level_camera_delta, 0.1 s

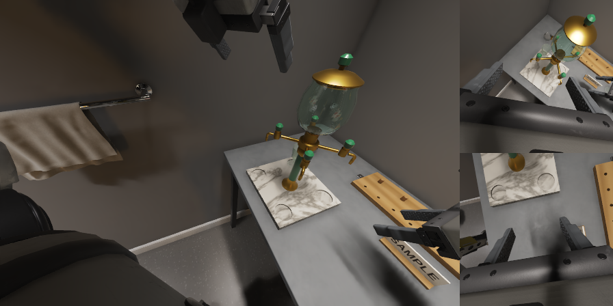R 350 325 136, -18 87 47, 93 0 36, 78. L 34 53 290, 47 71 53, 74 0 -67, 110. Base. Head 25 43. Camera 509, 0 68 73, 100 0 0

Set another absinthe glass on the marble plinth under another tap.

R500500499500501500500 L501500500 B500500434
